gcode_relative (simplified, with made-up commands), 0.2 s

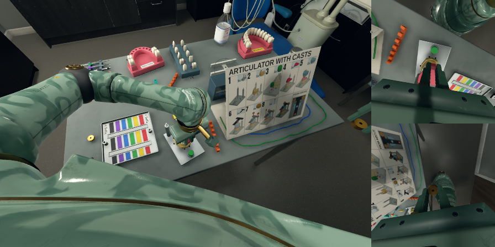R 364 -317 310, 0 0 -100, -77 -64 0, 23. L 312 64 101, 0 2 -100, -71 71 2, 12. Base. Head 15 60. Camera 102 16 592, 48 13 -87, 26 -97 0

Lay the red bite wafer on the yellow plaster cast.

T1 G91 G1 X0.0 Y0.0 Z0.0 A0.0 B0.0 C0.0 S15.5
T2 G91 G1 X-0.2 Y-0.4 Z-15.9 A0.1 B0.1 C-0.2 S9.9
